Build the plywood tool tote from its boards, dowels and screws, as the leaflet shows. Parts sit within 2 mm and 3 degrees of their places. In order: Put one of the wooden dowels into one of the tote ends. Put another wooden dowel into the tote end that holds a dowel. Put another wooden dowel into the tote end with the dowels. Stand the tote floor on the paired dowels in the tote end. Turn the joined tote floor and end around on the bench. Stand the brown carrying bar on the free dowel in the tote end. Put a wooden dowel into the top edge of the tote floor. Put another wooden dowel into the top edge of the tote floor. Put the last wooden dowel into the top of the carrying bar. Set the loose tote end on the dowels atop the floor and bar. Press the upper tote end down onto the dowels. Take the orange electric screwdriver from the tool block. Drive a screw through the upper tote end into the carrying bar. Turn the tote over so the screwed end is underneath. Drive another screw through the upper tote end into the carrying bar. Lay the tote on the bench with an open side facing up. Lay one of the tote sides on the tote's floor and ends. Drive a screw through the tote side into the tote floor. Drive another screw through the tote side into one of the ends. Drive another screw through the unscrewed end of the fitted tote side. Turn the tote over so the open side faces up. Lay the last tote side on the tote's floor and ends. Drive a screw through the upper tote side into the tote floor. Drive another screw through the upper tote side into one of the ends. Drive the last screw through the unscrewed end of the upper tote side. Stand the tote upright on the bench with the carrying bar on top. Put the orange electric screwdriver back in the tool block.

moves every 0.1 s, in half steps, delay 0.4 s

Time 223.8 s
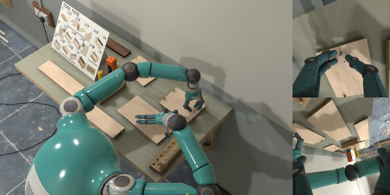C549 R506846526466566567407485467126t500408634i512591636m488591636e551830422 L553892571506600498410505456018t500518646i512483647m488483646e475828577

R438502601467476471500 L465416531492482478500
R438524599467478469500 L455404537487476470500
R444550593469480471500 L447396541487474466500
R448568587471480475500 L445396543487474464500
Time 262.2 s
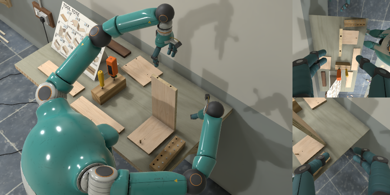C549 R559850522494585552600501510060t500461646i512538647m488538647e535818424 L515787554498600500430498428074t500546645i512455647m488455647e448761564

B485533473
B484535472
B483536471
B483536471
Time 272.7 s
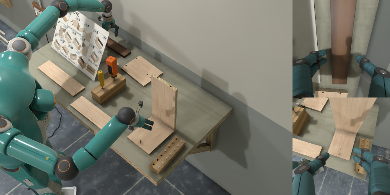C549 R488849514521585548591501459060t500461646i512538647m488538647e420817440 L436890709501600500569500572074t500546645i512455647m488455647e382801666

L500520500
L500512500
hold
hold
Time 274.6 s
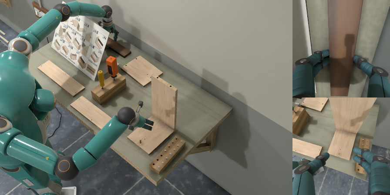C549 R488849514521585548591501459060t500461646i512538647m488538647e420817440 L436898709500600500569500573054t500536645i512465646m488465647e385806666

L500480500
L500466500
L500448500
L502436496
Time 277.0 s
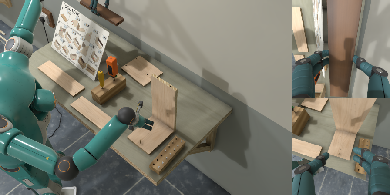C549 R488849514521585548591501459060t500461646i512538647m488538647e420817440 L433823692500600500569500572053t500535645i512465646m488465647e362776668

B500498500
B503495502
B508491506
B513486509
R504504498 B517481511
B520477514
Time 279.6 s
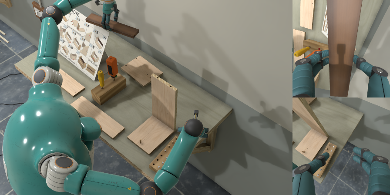C549 R547850500508585552599501483060t500461646i512538647m488538647e500817412 L449823659500600500549500587053t500535645i512465646m488465647e387776618

B506488506
B508483509
B510479511
B511475512
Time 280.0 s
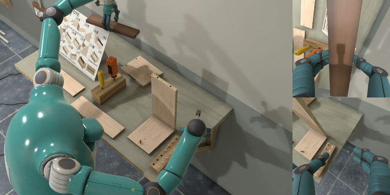C549 R548849500508585552599500484060t500461646i512538647m488538647e501817411 L449823659500600500549500587053t500535645i512465646m488465647e388776616

B513472513
B515470515
B516468516
B517466517
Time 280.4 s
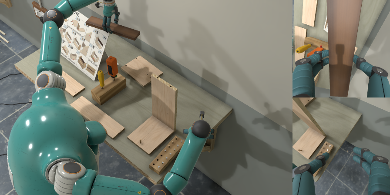C549 R553849498507585552599501486060t500461646i512538647m488538647e510817407 L450823653500600500546500589053t500535645i512465646m488465647e390776609

B517464518
B518463519
B518462519
B518462519
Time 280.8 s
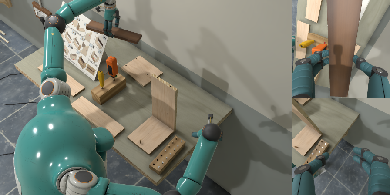C549 R562849494504585552600501491060t500461646i512538647m488538647e524817401 L452823644500600500542500591053t500535645i512465646m488465647e395776597

B518462519
B518464519
B517465518
B516467517
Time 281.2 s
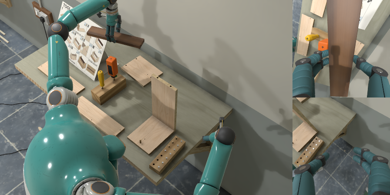C549 R574849490501585552600501497060t500461646i512538647m488538647e540817395 L455823634500600500537500593053t500535645i512465646m488465647e400776583

B515469515
B514472514
B512475512
B510478511
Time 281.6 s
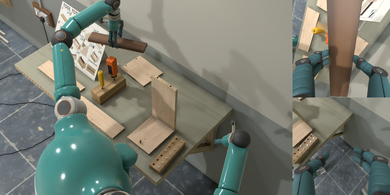C549 R585849486498585552600501502060t500461646i512538647m488538647e557817390 L459823624500600500532500595053t500535645i512465646m488465647e406776570

B508482509
B506486507
B505490505
B503495503
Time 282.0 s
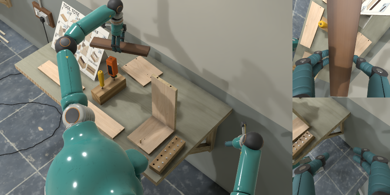C549 R593849484496585552600501506060t500461646i512538647m488538647e568817387 L462823616500600500528500596053t500535645i512465646m488465647e412776561

hold
hold
hold
hold
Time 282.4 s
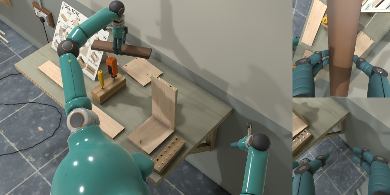C549 R597849483495585552600501508060t500461646i512538647m488538647e573817386 L463823613500600500526500597053t500535645i512465646m488465647e414776558

hold
hold
hold
L500500488502502506500
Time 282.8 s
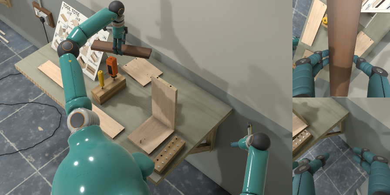C549 R597849484495585552600501508060t500461646i512538647m488538647e573817386 L463823613500600500526500597053t500535645i512465646m488465647e413776558

L501500472506504512500
L505500448512506522500
L506502426519508532500
L508504406523512542500
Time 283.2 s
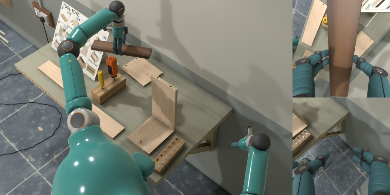C549 R597849484495585552600501508060t500461646i512538647m488538647e573817386 L463823613500600500526500597053t500535645i512465646m488465647e413776558

L510506394525512547500
L516510390527512549500
L522514390527514549500e566468503
L526520391525512547500e594458500
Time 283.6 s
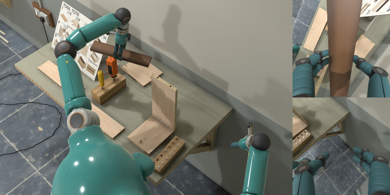C549 R597849484495585552600501508060t500461646i512538647m488538647e573817386 L463824600481598512532495595053t500535645i512465646m488465647e410776557

L532524391523512548500e626448489
L536526393523512548500e652450477
L538526395523512546500e667460461
L540528397523510544500e683478440
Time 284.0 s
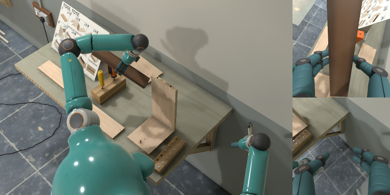C549 R597849484495585552600501508060t500461646i512538647m488538647e573817386 L466826578452581534544489589053t500535645i512465646m488465647e423770557

L544534399523510544500e688502424
L550536405521510542500e678524408
L552536407521510542500e666538389
L550538411521508538500e643548375
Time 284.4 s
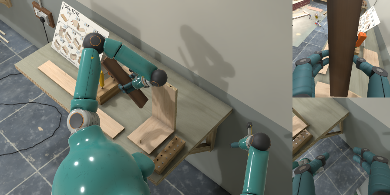C549 R597849484495585552600501508060t500461646i512538647m488538647e573817386 L473831555433552553556490582053t500535645i512465646m488465647e458761548

L544540419519508534500e617556372
L535542439513508526500e584558396
L523546458508506518500e556556423
L512546478504502510500e537544445
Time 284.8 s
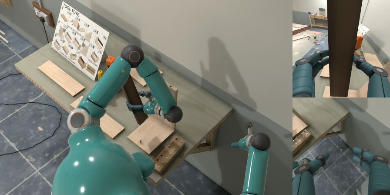C549 R597849484495585552600501508060t500461646i512538647m488538647e573817386 L483837535426520565565495576053t500535645i512465646m488465647e494769525

L506538492e521526458
L502528500e512518478
L500516502
hold
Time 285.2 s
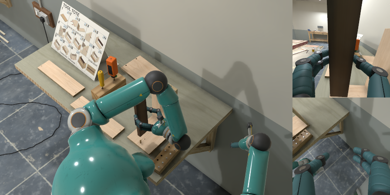C549 R597850484495585552600501508060t500461646i512538647m488538647e573817386 L490847523428501569569500572053t500535645i512465646m488465647e507780506

L500502500
hold
hold
hold
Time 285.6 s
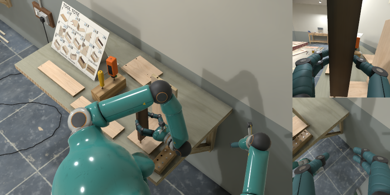C549 R597849483495585552600501508060t500461646i512538647m488538647e573817386 L490852523428500569569500572053t500535645i512465646m488465647e509783504

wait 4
L498498502
hold
hold
hold
L500500500
L498502500
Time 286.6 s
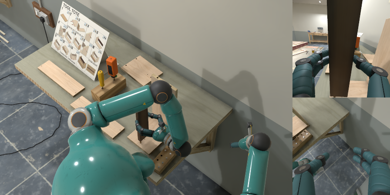C549 R597849484495585552600501508060t500461646i512538647m488538647e573817386 L490852523428500569569500572053t500535645i512465646m488465647e509783504

L496506502
L494508504
L494508504
L494510504
L496512502
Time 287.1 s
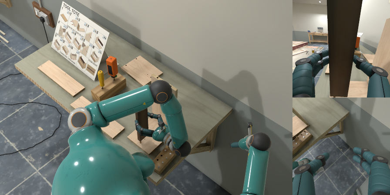C549 R597849484495585552600501508060t500461646i512538647m488538647e573817386 L490853523428500569569500572053t500535645i512465646m488465647e509784504

L500512500
L500510500
L500514500
L500516500
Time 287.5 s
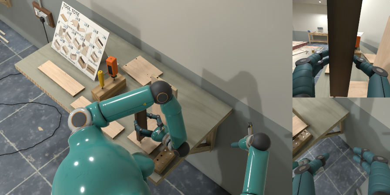C549 R597849484495585552600501508060t500461646i512538647m488538647e573817386 L488855524428500569569500572053t500535645i512465646m488465647e509785505

L500518500
L500522500
L500524500498500498500
L500528500
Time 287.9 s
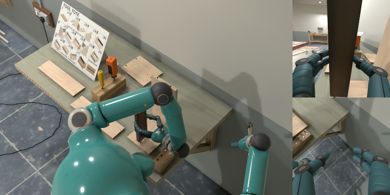C549 R597849483495585552600501508060t500461646i512538647m488538647e573817386 L488856524428499569569500572053t500535645i512465646m488465647e510787504

L500528500
L500528500
L500528500
L500526500
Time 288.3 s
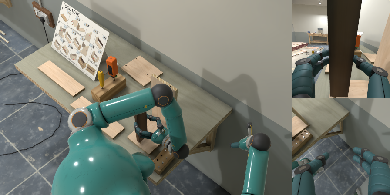C549 R597850483495585552600501508060t500461646i512538647m488538647e573818386 L488858524428499569569501572053t500535645i512465646m488465646e510790504

L500526500
hold
L500518500
hold
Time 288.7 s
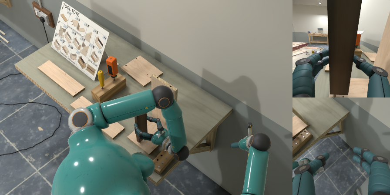C549 R597850483495585552600501508060t500461646i512538647m488538647e573817386 L489861524428498569569501572053t500535645i512465646m488465646e511792504

hold
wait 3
L500514498
L500512498
L498506500
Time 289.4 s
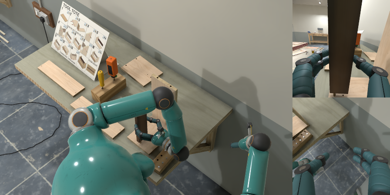C549 R597849483495585552600501508060t500461646i512538647m488538647e573817386 L489862524428498569569501572053t500535645i512465646m488465646e511793504

L498500500
L500494500
L500486498
L500478498498500498500
L498478500
L498480500
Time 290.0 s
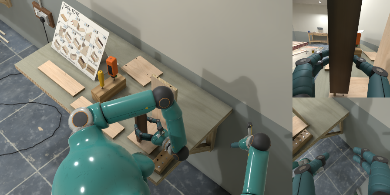C549 R597849484495585552600501508060t500461646i512538647m488538647e573817386 L488862524428500569569501572053t500535645i512465646m488465647e511792505

L500480500
L500480500
L500480500
L500482500500498500500
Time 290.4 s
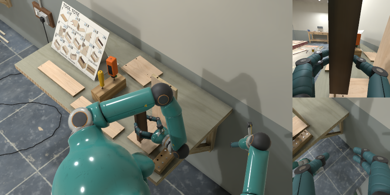C549 R597849483495585552600500508060t500461646i512538647m488538647e573817386 L488858524428502569569500572053t500535645i512465646m488465646e510787505

L500486500
L500490500500500500500
hold
L500498500
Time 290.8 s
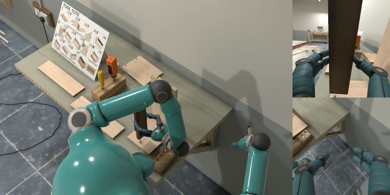C549 R597849484495585552600501508060t500461646i512538647m488538647e573817386 L488853524428502569569500572053t500535645i512465646m488465646e508783505

hold
hold
hold
hold
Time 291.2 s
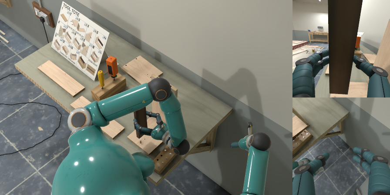C549 R597849484495585552600501508060t500461646i512538647m488538647e573817386 L488851524428502569569500572053t500535645i512465646m488465646e508781505

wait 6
L500504500
L500508498
L500514498502500502500
L500518500504500502500
L502522500
L502520498502500502500
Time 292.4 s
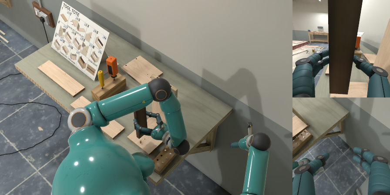C549 R597849484495585552600501508060t500461646i512538647m488538647e573817386 L488852524428502569569500572053t500535645i512465646m488465646e508782505

L500514498
L500508500
L500506500
L500502500
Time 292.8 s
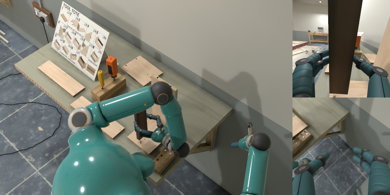C549 R597849484495585552600501508060t500461646i512538647m488538647e573817386 L489856524428499569569500572053t500535645i512465646m488465646e510787504

hold
hold
hold
hold
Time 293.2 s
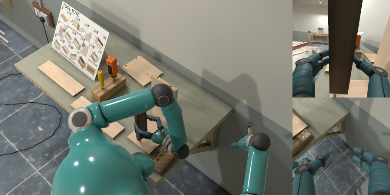C549 R597849484495585552600501508060t500461646i512538647m488538647e573817386 L488858524428499569569500572053t500535645i512465646m488465646e510789504

hold
L500502500502500500500
L500504500
L502506498502500502500
L502508498
L500512500
L500512502
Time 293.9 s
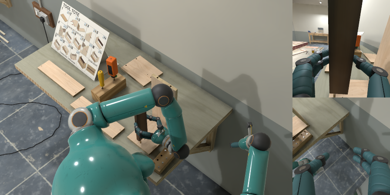C549 R597849484495585552600501508060t500461646i512538647m488538647e573817386 L488858524428499569569499572053t500535645i512465646m488465646e510789504

L500512500
L500512500
L500512500
L500514500
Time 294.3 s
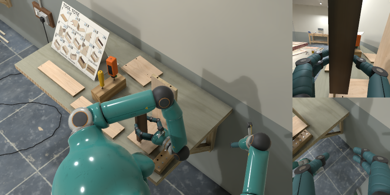C549 R597849484495585552600501508060t500461646i512538647m488538647e573817386 L489860524428498569569499572053t500535645i512465646m488465646e511792504

L500514500
L500516500
L498516500
L498516500
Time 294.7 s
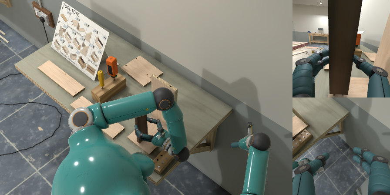C549 R597849484495585552600501508060t500461646i512538647m488538647e573817386 L489863524428497569569499572053t500535645i512465646m488465646e511795504

L498518500
L498520500
L498520500500498498500
L498520500
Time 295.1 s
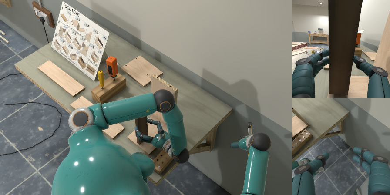C549 R597849483495585552600501508060t500461646i512538647m488538647e573817386 L489865524428497569569500572053t500535645i512465646m488465646e512797503

L498518500
L498518500
L498518500
hold
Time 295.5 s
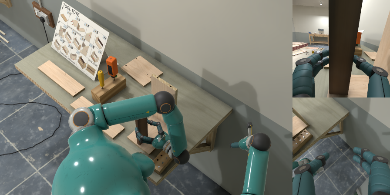C549 R597849483495585552600501508060t500461646i512538647m488538647e573817386 L489867524427496568568499573053t500535645i512465646m488465646e512799504

hold
hold
hold
hold
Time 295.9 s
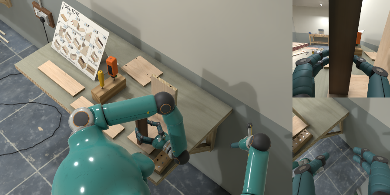C549 R597850483495585552600501508060t500461646i512538647m488538647e573818386 L489868524427496568569500573053t500535645i512465646m488465646e512800504

L500500502500500500500
hold
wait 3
L500500500
hold
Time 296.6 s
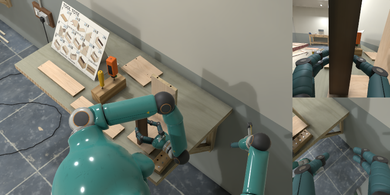C549 R597849484495585552600501508060t500461646i512538647m488538647e573817386 L489867524427495569569500573053t500535645i512465646m488465646e512800503

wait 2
L500502500t500468490i500525494m500526494
L500508500t500487498i500510499m500510499
L498516498498500498500t500501500i500499500m500499500
L498516498498500496500t500502500i500498500m500498500
L498512498t500502500i500497500m500497500
Lt500502500i500496500m500496500
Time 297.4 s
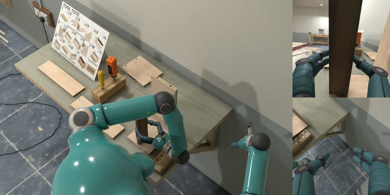C549 R597849484495585552600500508060t500461646i512538647m488538647e573817386 L489867524427496568569499573053t500535645i512465646m488465647e512800503

Lt500510500i500490500m500490500
Lt500511500
Lt500507500m500494500
Lt500502500
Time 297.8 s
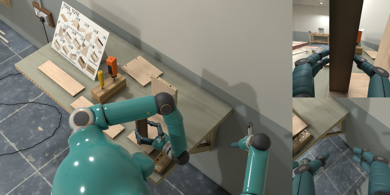C549 R597849484495585552600501508060t500461646i512538647m488538647e573817386 L489870524427497568569499573060t500539645i512462647m488462647e512801503

hold
hold
hold
L502496500
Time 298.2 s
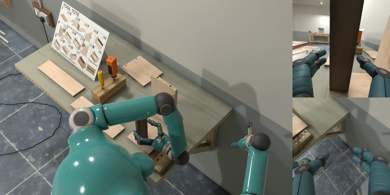C549 R597849484495585552600501508060t500461646i512538647m488538647e573817386 L489870524427497568569499573078t500549645i512453647m488453647e512801503

L502492498
L506490494
L512490490
L520492482
L525494475
L525496475
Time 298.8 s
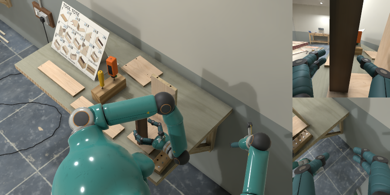C549 R597849484495585552600501508060t500461646i512538647m488538647e573817386 L489868523427497568568499573078t500549645i512453647m488453647e512800503

L524500478
L518500484
L512500490
hold
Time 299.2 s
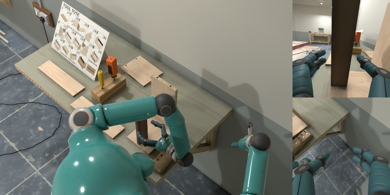C549 R597849483495585552600501508060t500461646i512538647m488538647e573817386 L494867519427497568568499573078t500549645i512453647m488453647e513800500

hold
L500502500
hold
hold
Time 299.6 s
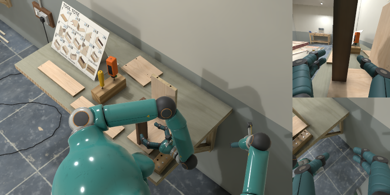C549 R597849484495585552600501508060t500461646i512538647m488538647e573817386 L497867516427497568568499573078t500549645i512453647m488453647e513801498

Lt500503502i500496501m500496501
Lt500512503i500488502m500488502
Lt500518502i500482501m500480501
Lt500521499i500482500m500478499
Lt500513498i500484498m500485498
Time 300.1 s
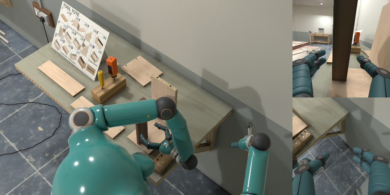C549 R597849484495585552600501508060t500461646i512538647m488538647e573817386 L497867516427497568569499573080t500549646i512452647m488452647e513801498

Lt500509498
Lt500504499
hold
Lt500497500i500503500m500503500
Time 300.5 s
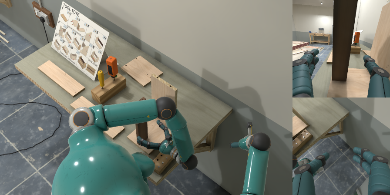C549 R597849484495585552600501508060t500461646i512538647m488538647e573817386 L497867516427497568569499573125t500571647i512431648m488428647e513801498

L500500500498500498500t500488500i500512500m500511500
L502500500496500496500i500512500m500511500
L506500498492500492500t500490499i500511499m500510499
L510502498490498486500t500493499i500511499m500510499
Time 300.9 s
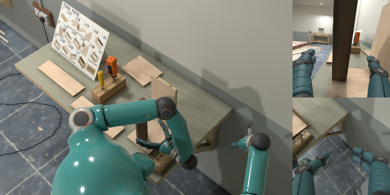C549 R597849484495585552600501508060t500461646i512538647m488538647e573817386 L497867516427497568569499573126t500574646i512427647m488427647e513801498

L514502498486498480500t500494500i500511500m500510500
L516504498482498478500t500494500i500512500m500512500
L518504496477498474500t500494500i500513500m500512500
L520504496475498471500t500492500i500512500m500511500
